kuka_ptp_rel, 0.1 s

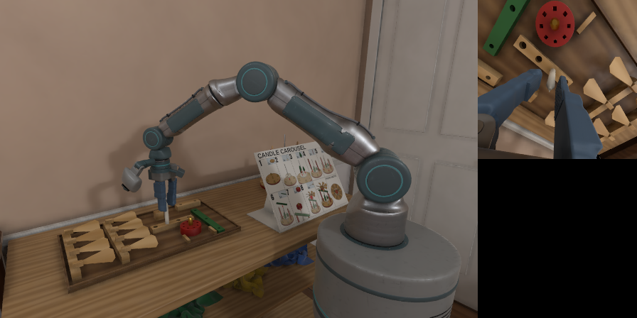R joints -42 49 74 0 57 10, 533 446 96, 0 0 -100, -52 86 0, 28. Torso joints 154. Base. Camera -388 686 507, 83 -49 -25, -51 -86 0

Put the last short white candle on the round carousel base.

PTP_REL {A1 0.01, A2 0.11, A3 0.01, A4 0.00, A5 -0.07, A6 0.11}
GRIP(29.0)
